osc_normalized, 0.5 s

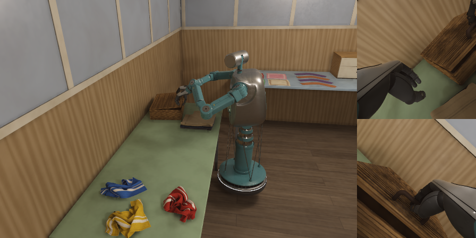R 635 -120 156, 45 6 -89, 89 12 45, 0, tips 15 44 123, 22 53 125, 4 52 123. L 554 176 203, 9 0 -100, -100 1 -9, 22, tips 15 -29 124, 21 -65 125, 4 -65 125. Base. Camera 113 2188 1040, 20 -88 -43, -98 -21 -3

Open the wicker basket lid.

[0.089, 0.014, 0.264, -0.021, 0.109, -0.007, 1.00, -0.006, -0.005, 0.001, 0.000, 0.000, 0.000, 0.000, 0.000, 0.000, 0.000, 0.000, 0.000, 0.000, 0.000, 0.000, 0.55, 0.000, 0.000, 0.000, 0.000, 0.000, 0.000, 0.000, 0.000, 0.000, 0.000, 0.000, 0.000]
